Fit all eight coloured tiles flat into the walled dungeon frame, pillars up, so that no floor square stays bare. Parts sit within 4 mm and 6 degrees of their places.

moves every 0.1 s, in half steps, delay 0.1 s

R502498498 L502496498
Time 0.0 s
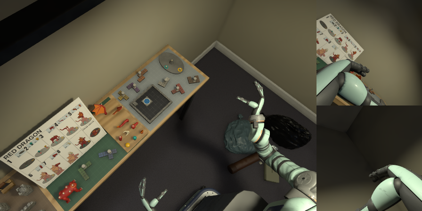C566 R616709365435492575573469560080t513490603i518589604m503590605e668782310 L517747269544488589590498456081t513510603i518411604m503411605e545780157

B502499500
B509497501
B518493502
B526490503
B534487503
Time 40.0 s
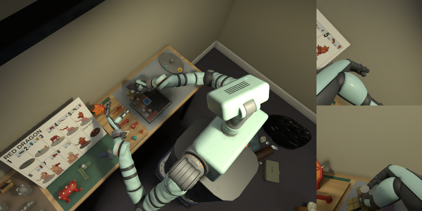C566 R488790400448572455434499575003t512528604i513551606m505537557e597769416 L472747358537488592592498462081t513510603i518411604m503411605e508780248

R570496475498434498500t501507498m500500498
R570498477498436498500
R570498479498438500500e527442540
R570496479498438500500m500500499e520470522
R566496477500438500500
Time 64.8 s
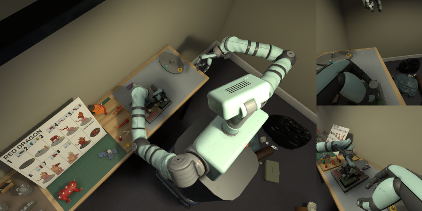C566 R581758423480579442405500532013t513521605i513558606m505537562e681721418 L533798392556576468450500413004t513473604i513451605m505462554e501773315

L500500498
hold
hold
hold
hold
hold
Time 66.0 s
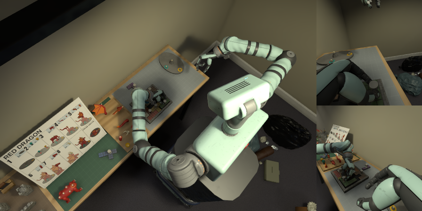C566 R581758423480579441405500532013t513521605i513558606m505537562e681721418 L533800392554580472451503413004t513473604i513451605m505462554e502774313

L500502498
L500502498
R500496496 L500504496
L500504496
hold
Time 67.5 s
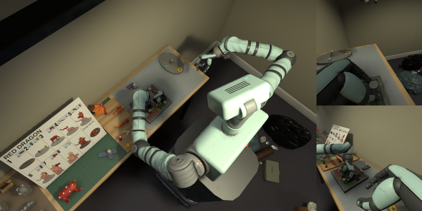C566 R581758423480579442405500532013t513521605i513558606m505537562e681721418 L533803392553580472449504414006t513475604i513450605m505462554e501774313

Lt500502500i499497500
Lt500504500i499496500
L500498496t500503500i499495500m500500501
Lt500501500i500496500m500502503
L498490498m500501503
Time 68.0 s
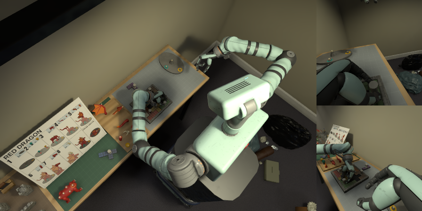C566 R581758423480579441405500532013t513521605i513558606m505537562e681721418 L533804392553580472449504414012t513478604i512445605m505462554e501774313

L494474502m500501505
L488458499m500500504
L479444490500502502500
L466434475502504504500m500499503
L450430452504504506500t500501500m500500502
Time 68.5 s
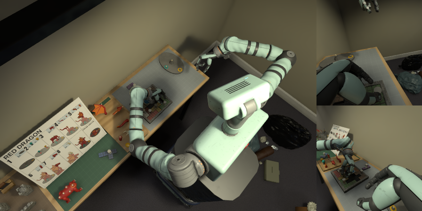C566 R581758423480579441405500532013t513521605i513558606m505537562e681721418 L531795392552581472449503414012t513478604i513443605m506464559e497770313

L435438433505506508500m500500502
L424460420507508511500
L420482414507510513500
L418492414507510513500e467486427
L416496413505508512500e476488426
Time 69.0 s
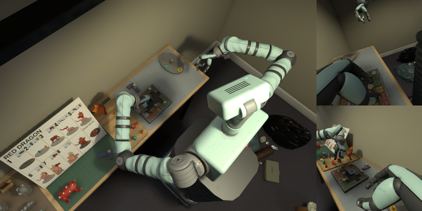C566 R581758423480579441405500532013t513521605i513558606m505537562e681721418 L512783375542587474444503417013t513479604i513443605m506464562e484764297

L416498413505508512500e480484426
L417498411507510513500
L417498411507510513500
L417498411507510511500
L417498411507510511500e495480437
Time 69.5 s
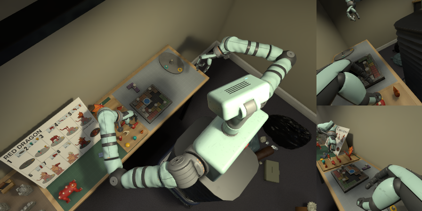C566 R581758423480579441405500532013t513521605i513558606m505537562e681721418 L487783349528593479437502423013t513479604i513443605m506464562e478759276

L416502413509510513500
L418508414509510513500
L420518414507508513500
L426532420507508511500
L437538433505508508500e511510481
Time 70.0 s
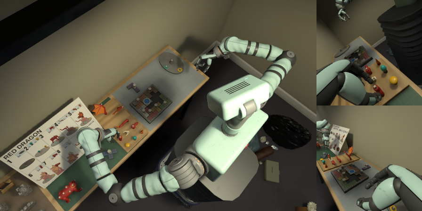C566 R581758423480579442405500532013t513521605i513558606m505537562e681721418 L464786326517597485431501428013t513479604i513443605m506464562e478754260

L456534450504504506500
L474524470502502504500
L491512487500502504500
hold
hold
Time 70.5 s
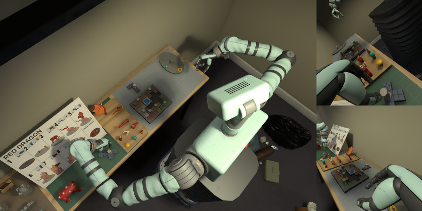C566 R581758423480579442405500532013t513521605i513558606m505537562e681721418 L455793318512598487428500431013t513479604i513443605m506464562e480756257

L500498498
L500504498
L504518498
L506530496
L506538494
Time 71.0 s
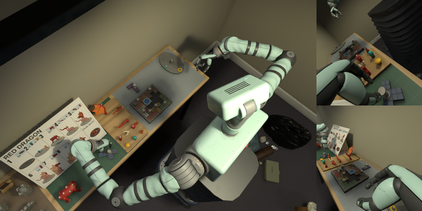C566 R581758423480579442405500532013t513521605i513558606m505537562e681721418 L456796318512598487428500431013t513479604i513443605m506464562e481757257

L506538494t500496500i500505500
L504532496t500495500
L504522498i500506500
L502510498t500496500i501506500
Lt500496500i501506500
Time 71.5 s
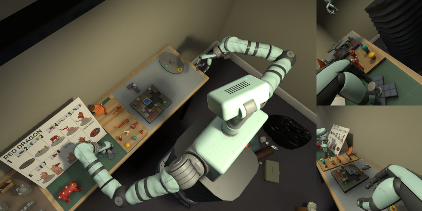C566 R581758423480579442405500532013t513521605i513558606m505537562e681721418 L457805317512598487428500431006t513474604i513448606m506464562e484762258

Lt500498500i500502499
Lt500497499i500505498
L502498498t501493498i501508497m500500498
Lt501490496i502511496m500500497
L502490498t501491497i502509497
L500474498m500500497
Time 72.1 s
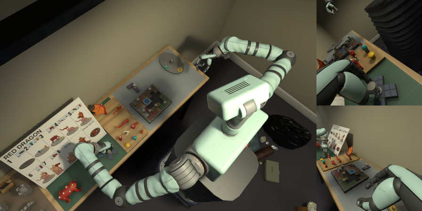C566 R581758423480579442405500532013t513521605i513558606m505537562e681721418 L457805317512598487428500431003t513473604i513451605m506463560e484763258

L500452498t501492498
L500422498t501493499i501508498m500500497e483464489
L504400502502498500500
L509390509500492500500t501493498i500507498m500500497
L520404526500482498500
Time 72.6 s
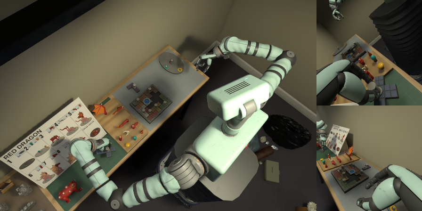C566 R581758423480579442405500532013t513521605i513558606m505537562e681721418 L457786317511599488429499429004t513474605i514452606m506463556e480754254

L542442555500462498500
L558474579500444498500e512530507
L564492587502438498500m500499499
L565496589502438500500
L566498587502438500500e508534527
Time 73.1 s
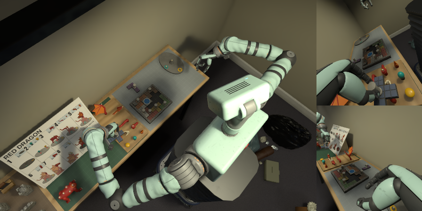C566 R581758423480579442405500532013t513521605i513558606m505537562e681721418 L468776333516598492460499408004t513474604i513452606m506463554e480753254

L566500587502438500500i501506498e505534538
L565498589502438500500e502528552
L565498589502438500500e499524568
L567498589502438500500e499522586
L567498589502436500500e502522604
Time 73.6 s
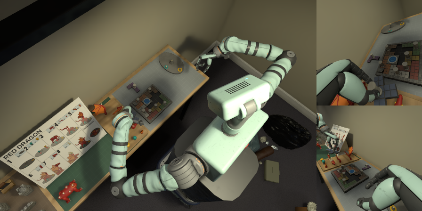C566 R581758423480579442405500532013t513521605i513558606m505537562e681721418 L488776360517598502523498403004t513473604i513451606m506462554e480760267

L565496589502436500500e511518621
L565496589502438502500e522514634
L567496589502438502500e537508641
L568496587502438500500e557506643
L568496587502438502500
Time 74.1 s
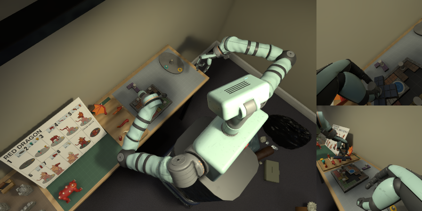C566 R581758423480579442405500532013t513521605i513558606m505537562e681721418 L506776386513598512574498432004t513473604i513451606m506462554e485764300

L566506583502442502500e583494623
L557534571502450502500e567486589
L540562549500462502500e548492554
L518584521500482500500e521504516
L504588502e501510490
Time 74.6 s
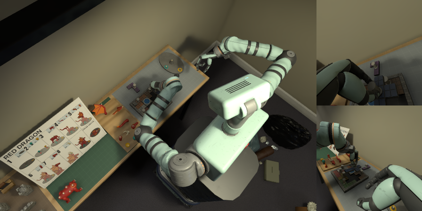C566 R581758423480579441405500532013t513521605i513558606m505537562e681721418 L519783404505599516595500470004t513473604i513451606m506462554e503763328

L498566496502500500500e497510488
L498538494e498506494
L500516496
hold
hold
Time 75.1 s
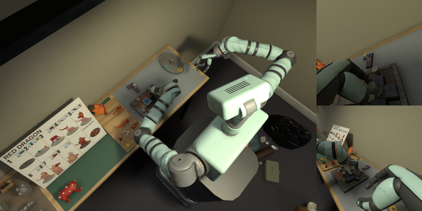C566 R581758423480579442405500532013t513521605i513558606m505537562e681721418 L520799405505598517596500472004t513473604i513451606m506462554e503765326

hold
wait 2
L500498496502500502500
L502500494504500504500
L502502496502500504500
L500502496
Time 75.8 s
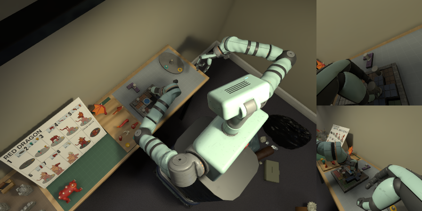C566 R581758423480579441405500532013t513521605i513558606m505537562e681721418 L520799405503598518596502472004t513473604i513451606m506462554e503765326

L500502496
L500502498
L500504498
L500504496
hold
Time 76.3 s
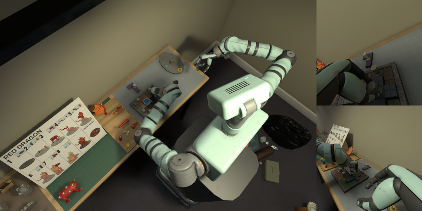C566 R581758423480579441405500532013t513521605i513558606m505537562e681721418 L520801405503598518596503472004t513473604i513451606m506462554e503765326

hold
hold
L500500500
L502502500502498502500
L502502498
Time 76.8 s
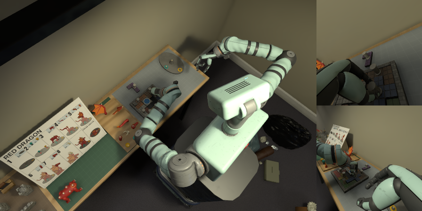C566 R581758423480579441405500532013t513521605i513558606m505537562e681721418 L520802405502598518596503472004t513473604i513451606m506462554e503766326

L500502498t501495499i501505499
Lt500498500i500502500
L500500496t500501500i500499500
Lt500502500
Lt500502500i500498500
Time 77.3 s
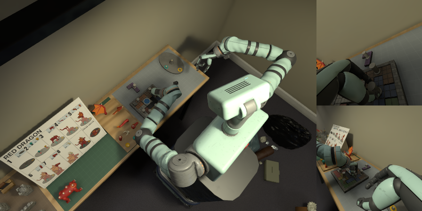C566 R581758423480579442405500532013t513521605i513558606m505537562e681721418 L520803405501598518596504473005t513474604i513450606m506462554e504766326

Lt500503500
Lt500505500i499493499m500500501
L500496498t500503500m500502503
Lt500501500m500501503
Li500498500m500502504
L500484496m499500506
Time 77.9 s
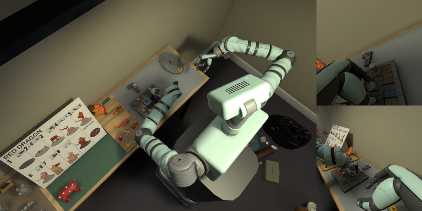C566 R581758423480579441405500532013t513521605i513558606m505537562e681721418 L520803405501598518596504473013t512479604i512443605m506464556e504766326

L498466494
L480458500504500496500
L457460509510500495500e464474493
L428472519517500493500e447464484
L402484529523500492500i500501500e442462473
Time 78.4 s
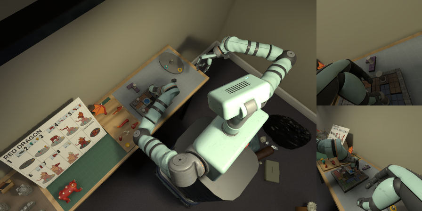C566 R581758423480579441405500532013t513521605i513558606m505537562e681721418 L515796406504598522596503473013t512478604i513442605m505464562e500764325

L389490534527500490500e446468468
L393492534527502490500e458472471
L416494526523500492500e471480480
L445494516516500495500
L471496508
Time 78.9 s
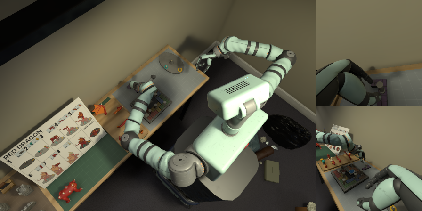C566 R581758423480579442405500532013t513521605i513558606m505537562e681721418 L489793415512590542596500473013t512478604i513443605m505464562e487755318

hold
hold
hold
hold
L502514502
L504530506
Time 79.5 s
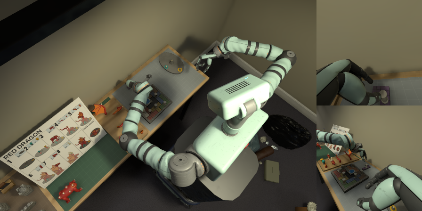C566 R581758423480579441405500532013t513521605i513558606m505537562e681721418 L485793417513589545596500473013t512478604i513443605m505464562e486755317

L505538508
L503538510502502500500t500497500i500503500
L503532508t500495500i500505500
L502526504i500505500
L502514500t500496500i500505500
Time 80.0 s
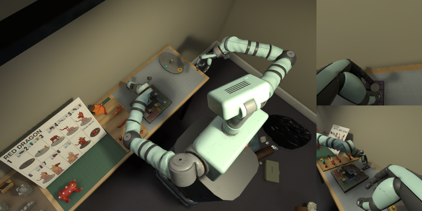C566 R581758423480579442405500532013t513521605i513558606m505537562e681721418 L486803420513588545596500472011t513477604i513444605m505464562e491758319

Lt500496500i500505500
Lt500496500i500506500
Lt500499499i500502499
Lt500495498i501506498m500500499
Lt501490497i502509496m501500497
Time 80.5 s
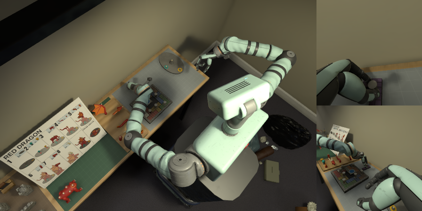C566 R581758423480579442405500532013t513521605i513558606m505537562e681721418 L487805420513588545596500472004t513473605i513450606m505464562e491759320

L500494496t501489497i502510497
L500478496500502500500t501490497i501509497m500500497
L505462492500508500500t501492498i501508498m500500497e482482495
L518450479500526500500t501493498
L527444466500546500500i501507497m500500497
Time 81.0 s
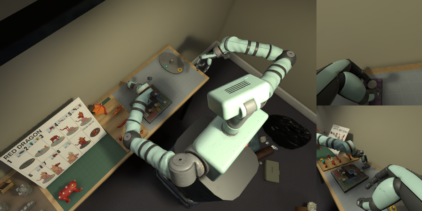C566 R581758423480579441405500532013t513521605i513558606m505537562e681721418 L487802420514588545595500469003t513472604i513450605m505463558e489757319

L533448460500558498500i501507497
L537456457500564498500t501493498m500500498
L539468457500564500500i501507498m500499498e459456457
L539480459500564500500
L539490459500566498500
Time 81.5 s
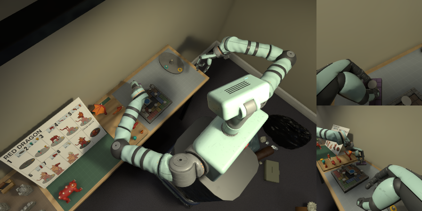C566 R581758423480579442405500532013t513521605i513558606m505537562e681721418 L497790409534589532567501426003t513472604i513450605m506463555e477748306

L539494459500566498500
L539496459500564498500
L539498457500564498500
L539498459500562498500
L537502463500558498500
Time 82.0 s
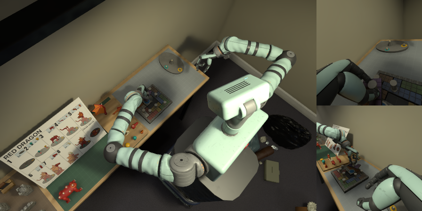C566 R581758423480579441405500532013t513521605i513558606m505537562e681721418 L508790398546589506513500401004t513472604i513450605m505462554e472740301

L528518472500544498500
L517534483500526498500
L507540490500512500500
L502534496
L500518498500500500500
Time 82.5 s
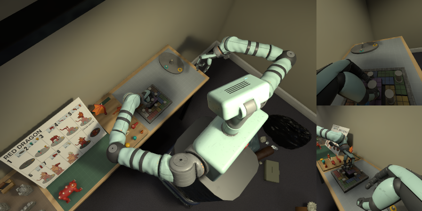C566 R581758423480579441405500532013t513521605i513558606m505537562e681721418 L514796391546588491479501402004t513472604i513450605m505462554e475746302

L500504498
hold
hold
hold
L502498498
L504500498502502500500
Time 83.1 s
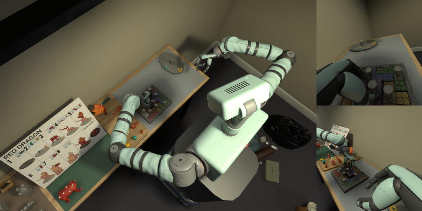C566 R581758423480579441405500532013t513521605i513558606m505537562e681721418 L514799391546588491479500402004t513472604i513450605m505462554e476748302

L504502498502504500500
L504502498502504500500
hold
L500500498
L500502498
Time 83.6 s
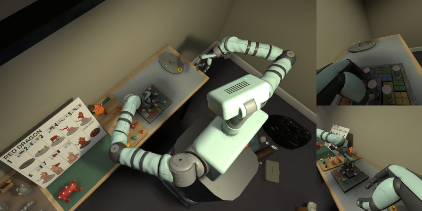C566 R581758423480579441405500532013t513521605i513558606m505537562e681721418 L515800392546588490477502403004t513472604i513450605m505462554e476749303

L500504496
L500504496
L500504498
hold
hold
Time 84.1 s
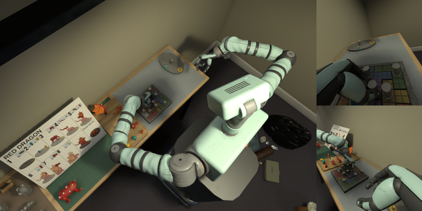C566 R581758423480579442405500532013t513521605i513558606m505537562e681721418 L515802392546588490477502403004t513472604i513450605m505462554e477750303

hold
L500498496
L498500496502502500500
L498502498
L500504498t500495499i501505499
Lt500498500i500502500
L500500498t500501500i500499500
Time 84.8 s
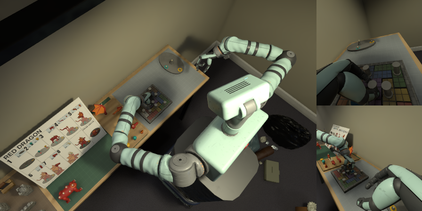C566 R581758423480579441405500532013t513521605i513558606m505537562e681721418 L515803392546588491476502403004t513472604i513450605m505462554e477751303

Lt500501500
Lt500502500i500498500
Lt500503500i500498500
Lt500505500i500495500m500500501
Lt500504500m500502503
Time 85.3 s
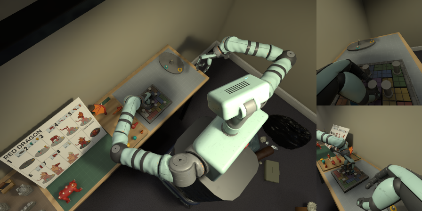C566 R581758423480579441405500532013t513521605i513558606m505537562e681721418 L515804392546588491476502403008t513475605i513447606m505462554e477751303

Lt500502500m500500503
Lm500502504
L498486498m500500503
L494470498
L486456493500494498500m500500502
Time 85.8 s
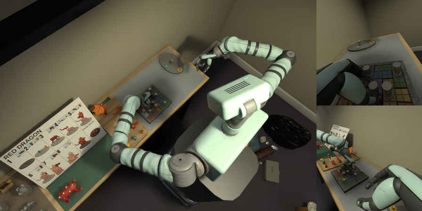C566 R581758423480579441405500532013t513521605i513558606m505537562e681721418 L515802392546588491476502403012t513478605i513443606m506464559e477750303

L477444484498488496500m500500502
L461438465499476492500
L442436443497460488500m500500502
L433436431497452484500t500506500i500494500
L433436429499450484500t500511500i500489500m500499501
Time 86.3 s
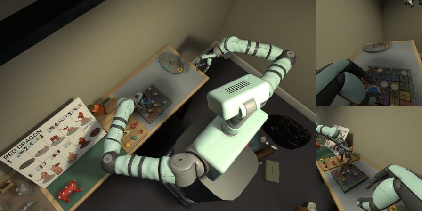C566 R581758423480579441405500532013t513521605i513558606m505537562e681721418 L504787383553585501501501400012t513478605i513443606m506464561e471741290

L435438431501452484500m500499501
L439442433503454484500
L452452448503462488500
L469468466501476492500
L483482483500488496500
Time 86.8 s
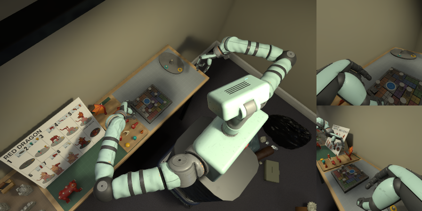C566 R581758423480579442405500532013t513521605i513558606m505537562e681721418 L488772368558577526541500409029t513489605i513432606m506463562e469726263

hold
hold
hold
hold
hold
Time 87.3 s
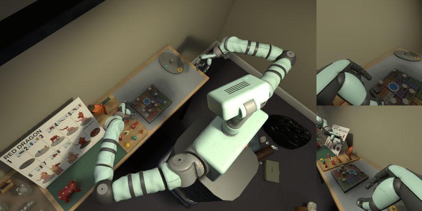C566 R581758423480579442405500532013t513521605i513558606m505537562e681721418 L487771366558577528544500410029t513489605i513432606m506463562e470724260

hold
hold
L500498498
hold
hold
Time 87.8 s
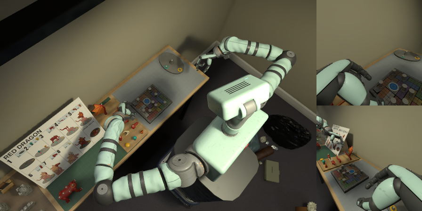C566 R581758423480579442405500532013t513521605i513558606m505537562e681721418 L487771366558577528544500410029t513489605i513432606m506463562e470724260

hold
hold
hold
hold
hold
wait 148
done
